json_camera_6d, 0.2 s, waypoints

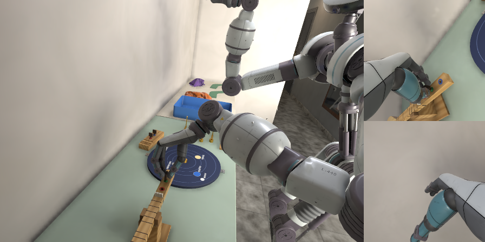R 86 -627 1016, -90 15 -42, -44 -45 78, 119, tips 21 -14 152, 30 130 154, 6 130 155. L -53 177 722, -21 98 -2, 97 21 -12, 5, tips 21 -45 153, 34 -69 155, 9 -70 154. Base. Camera 624, 10 -91 -41
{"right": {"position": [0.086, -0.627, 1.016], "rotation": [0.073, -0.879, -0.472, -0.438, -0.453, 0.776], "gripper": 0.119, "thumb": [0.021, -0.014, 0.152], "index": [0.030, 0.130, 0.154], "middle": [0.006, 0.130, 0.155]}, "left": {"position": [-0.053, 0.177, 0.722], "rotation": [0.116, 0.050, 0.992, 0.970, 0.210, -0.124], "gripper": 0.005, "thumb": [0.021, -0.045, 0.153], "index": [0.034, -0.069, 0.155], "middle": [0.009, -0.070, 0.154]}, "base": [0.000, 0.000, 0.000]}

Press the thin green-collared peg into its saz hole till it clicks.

{"right": {"position": [0.086, -0.627, 1.016], "rotation": [0.073, -0.879, -0.472, -0.438, -0.453, 0.776], "gripper": 0.119, "thumb": [0.021, -0.014, 0.152], "index": [0.030, 0.130, 0.154], "middle": [0.006, 0.130, 0.155]}, "left": {"position": [-0.053, 0.175, 0.721], "rotation": [0.116, 0.050, 0.992, 0.970, 0.209, -0.124], "gripper": 0.005, "thumb": [0.021, -0.045, 0.152], "index": [0.035, -0.070, 0.155], "middle": [0.009, -0.071, 0.154]}, "base": [0.000, 0.000, 0.000]}
